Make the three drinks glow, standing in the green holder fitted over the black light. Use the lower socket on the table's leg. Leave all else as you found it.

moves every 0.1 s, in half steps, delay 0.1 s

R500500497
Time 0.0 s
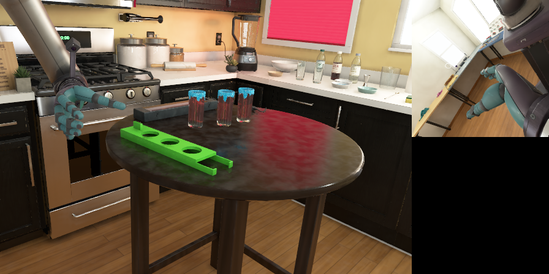C519 R449544413588515455454500411096t515488623i521606624m504606625r487607622l472604602e396464422

hold
Ri501500500r500489501l500498501
Ri502500500m501500500r500458494l502476507
Ri502500500m502500500r502437467l506446496
Rm502500500r503449447l507439468
Rr502476456l505461455
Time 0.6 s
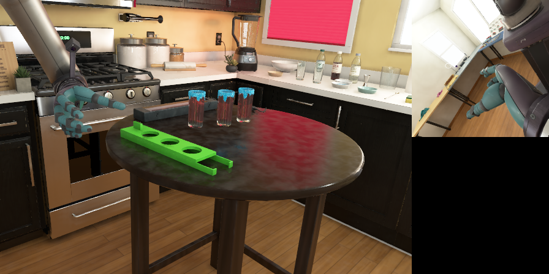C519 R449544413588515455454500411096t515488623i523605624m506606625r489543591l477550598e396464422

Rl501489465
Rr500500496l500501484
Rr500500498l500501494
Rr500501496l501500497 B500501499
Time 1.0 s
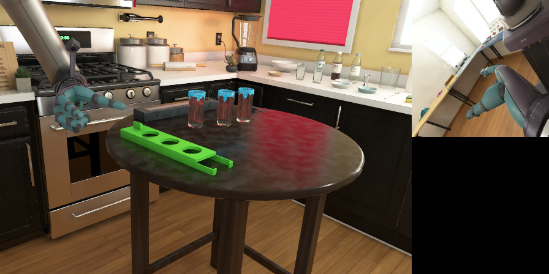C519 R449544413588515455454500411096t515488623i523606624m506606625r490539570l478539562e396464422

B501504496
Rr500500498 B502509492
Rr500500499 B504514488
B505519484
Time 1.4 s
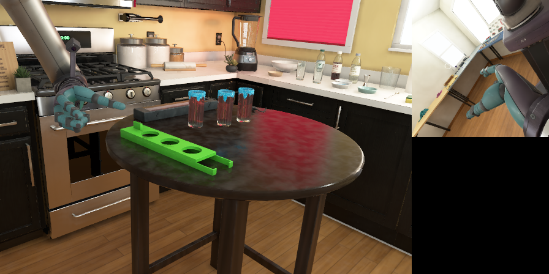C519 R449544413587515453453500412096t515488623i523606624m506606625r490540567l479539560e395464424

B506523481
B507527477
R500498497 B508531473
B509535469
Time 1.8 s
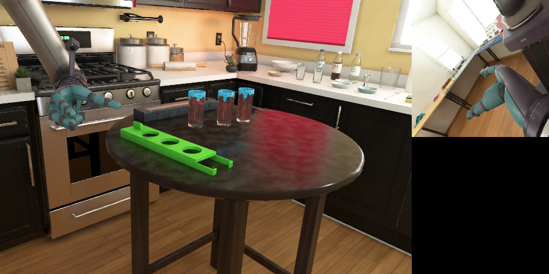C519 R444544415584515447447500415096t515488623i523606624m506606625r490540566l479539560e391464430

B511539465
B512543462
B513547459
B514551456
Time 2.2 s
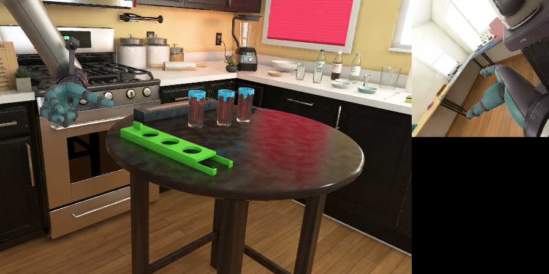C519 R439544419578515440439500421096t515488623i523606624m506606625r490540566l479539560e387465439

B515554453
B516557450
B517559448
B518562446
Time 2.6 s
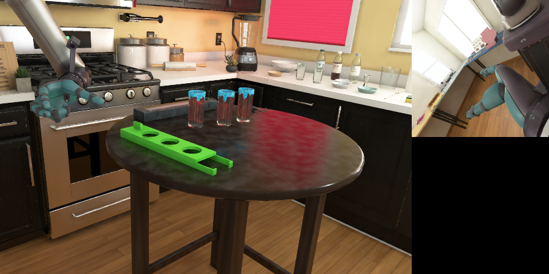C519 R430544426568515428427500432096t515488623i523606624m506606625r490540566l479539560e382465453

B519565443
B520567441
B521569440
B521570438
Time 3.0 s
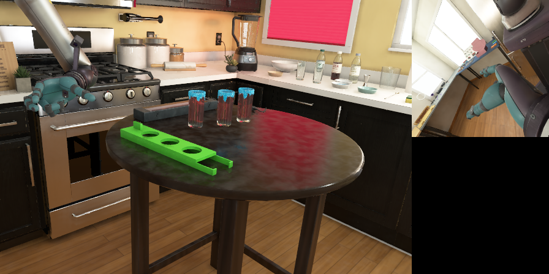C519 R423544434556515419418500443096t515488623i523606624m506606625r490540566l479539560e380465470

B521572437
B522573436
B523574435
B523574434
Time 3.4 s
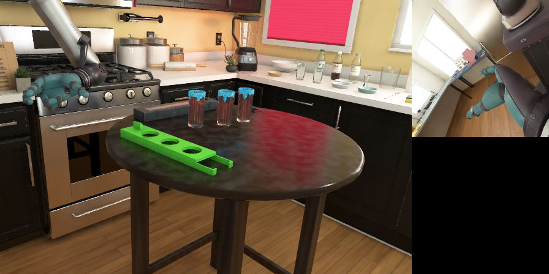C519 R415544445540515410409500459096t515488623i523606624m506606625r490540566l479539560e380465489

B522575434
B522575434
B523575434
B523574435
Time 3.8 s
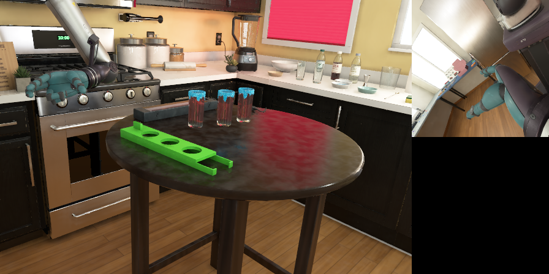C519 R410544458522515404403500478096t515488623i523606624m506606625r490540566l479539560e384465508

B522573436
B521572436
B521571437
B521569439
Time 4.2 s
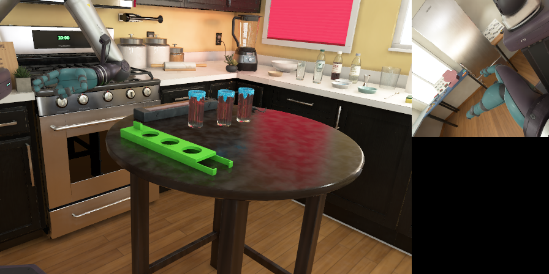C519 R408544471504515401400500496096t515488623i523606624m506606625r490540566l479539560e391464525

B520567441
B519565443
B519563444
B518561447
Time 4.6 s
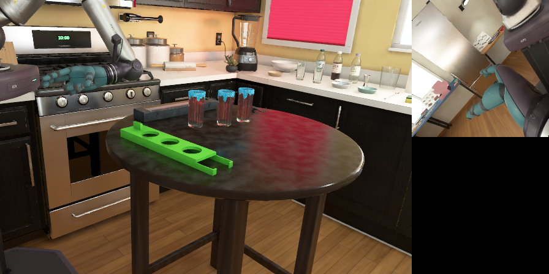C519 R408544483487515402401500513096t515488623i523606624m506606625r490540566l479539560e401464539

B517558449
B515555452
B514552455
B513548458
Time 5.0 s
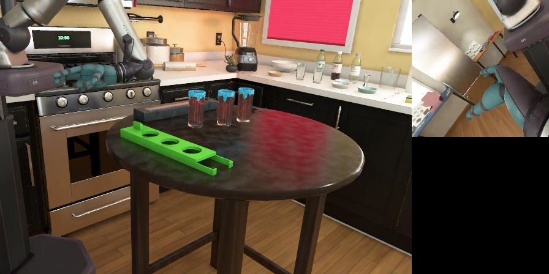C519 R410544494472515405404500528096t515488623i523606624m506606625r490540566l479539560e410464549

B512544461
B511541464
B510537467
B509533471
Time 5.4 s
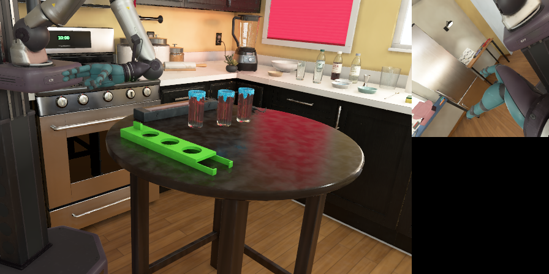C519 R412544501462515409408500538096t515488623i523606624m506606625r490540566l479539560e418464556

B508529475
B506524479
B505520483
B504515487
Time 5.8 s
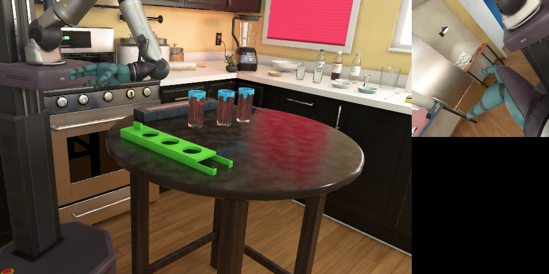C519 R414544506456515412411500545096t515488623i523606624m506606625r490540566l479539560e424464560

B503511491
B501506494
hold
hold
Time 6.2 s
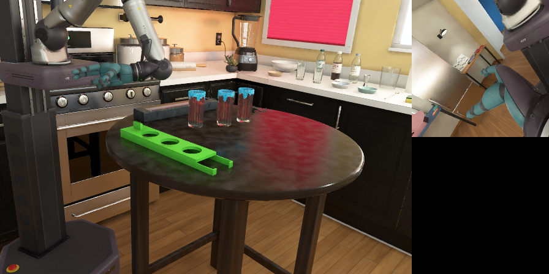C519 R415544508453515413412500547096t515488623i523606624m506606625r490540566l479539560e425464561

hold
hold
R506502500501504493500
R511504499502508486500
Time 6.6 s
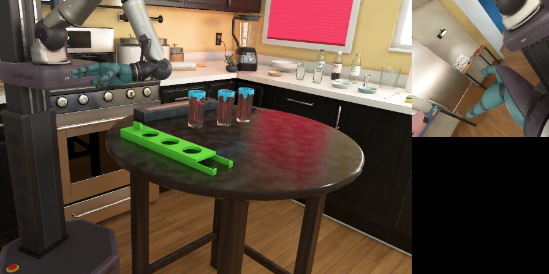C519 R415544507453515413412500547096t515488623i523606624m506606625r490540566l479539560e425464561

R524510497504516474500
R532514496506522466500
R542518494508528457500
R546520495508530451500
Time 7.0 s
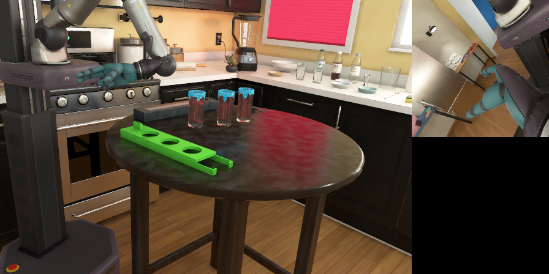C519 R419546507448524418417512555096t515488623i523606624m506606625r490540566l479539560e423463558

R549522495508532448500
R549522495508532448500
R549522495509532447500
R549520495509532447500
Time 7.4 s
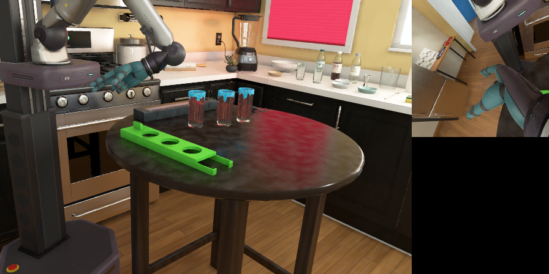C519 R427551507444543429435530570096t515488623i523606624m506606625r490540566l479539560e420462553

R549520495509530447500
R549520495509530447500
R546522495509532447500
R546522495509532447500
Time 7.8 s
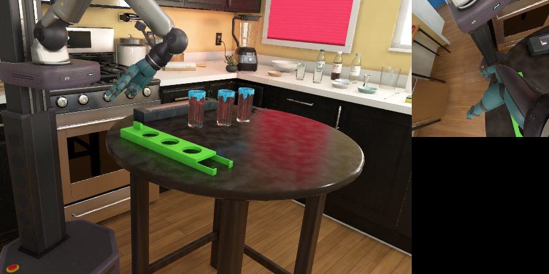C519 R436555507448562441460543581096t515488623i523606624m506606625r490540566l479539560e416459548

R546522495509532447500
R546522495509532447500
R544522496509532447500
R544522496509532447500
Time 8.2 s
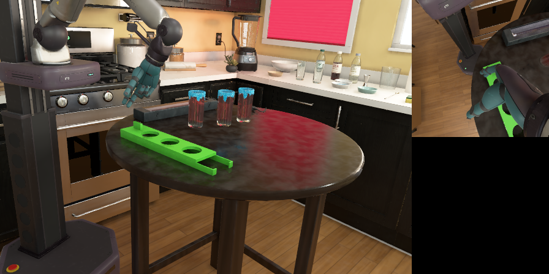C519 R445560507459579454489546588096t515488623i523606624m506606625r490540566l479539560e410457543

R542524497509532447500
R545524497509532447500
R544524498509532447500
R544526498509532447500
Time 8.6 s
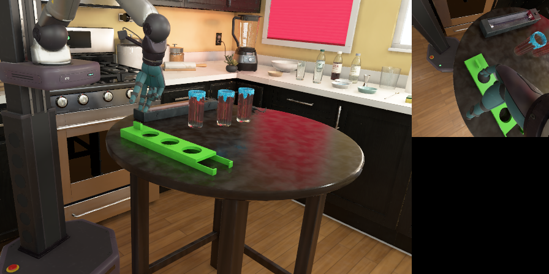C519 R453565507477590464519541589096t515488623i523606624m506606625r490540566l479539560e404455539

R541526499509532447500
R542526497509532447500
R543526500509532447500
R543526500508532448500
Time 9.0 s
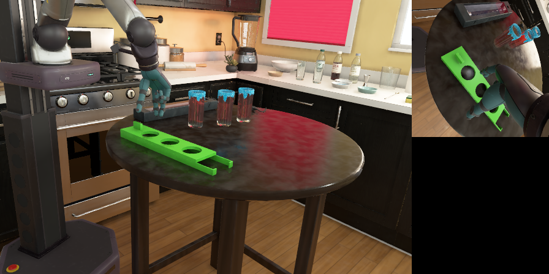C519 R462569506499596471545526585096t515488623i523606624m506606625r490540566l479539560e397454532

R540526500506530450500e453518441
R535526499507528453500e452526434
R528522501504522461500e454530434
R520516501504516471500e458530442
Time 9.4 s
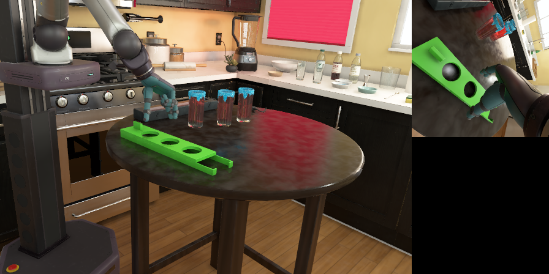C519 R469573506520594473564508576096t515488623i523606624m506606625r490540566l479539560e390457523

R511508502502510483500e470522461
Re484514478
R500500503501502496500
hold
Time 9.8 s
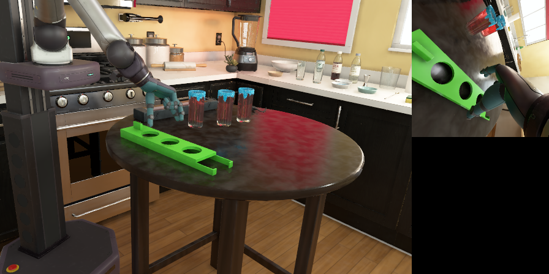C519 R472575506528592473569500572096t515488623i523606624m506606625r490540566l479539560e386460518

hold
hold
hold
hold
R496498502
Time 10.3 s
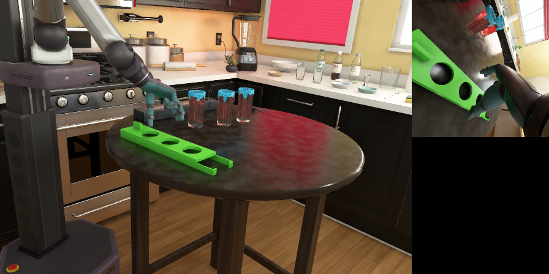C519 R472575506528592473569500572096t515488623i523606624m506606625r490540566l479539560e385460517

hold
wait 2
R496518507500496500500
R497540513500494500500
R495570514500492500500
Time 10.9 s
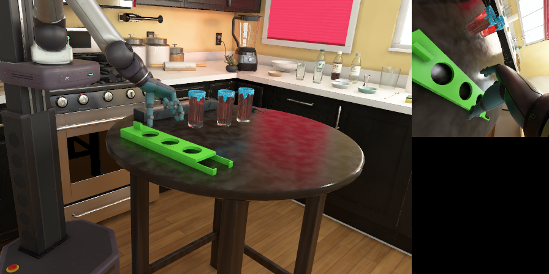C519 R472576507529592473569500573096t515488623i523606624m506606625r490540566l479539560e385462516

R497586513500492500500
R496584507e515566455
R498568506
R497542503
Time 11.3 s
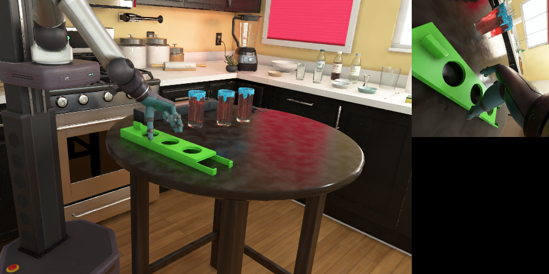C519 R471589508529592474566500575096t515488623i523606624m506606625r490540566l479539560e387472508

R497520503
hold
hold
hold
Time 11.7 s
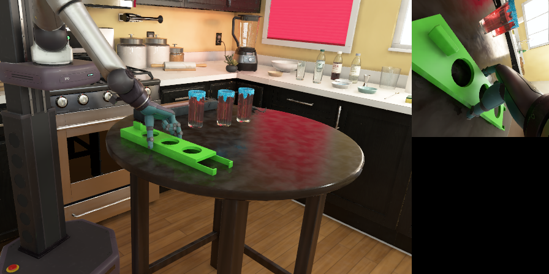C519 R471593509530592474566500575096t515488623i523606624m506606625r490540566l479539560e388474507

R499500502t500505501i500492501m500495500
hold
Ri501493501m500495500
R499500502t500503501i501500500m500495500
Rt500501500m500495500
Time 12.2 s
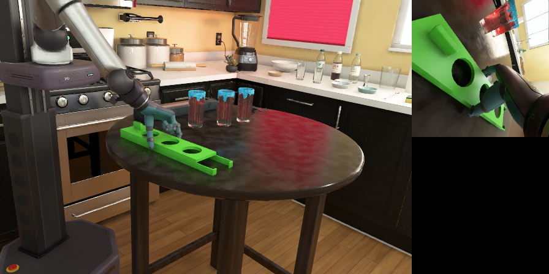C519 R471594509530592474566500575093t515492624i524598625m506601625r490540566l479539560e388474507

Rm500495500
Rm500495500
Rt500502501i500499500m501500500
Rt500514502i499494501m500495500r500501499l500500499
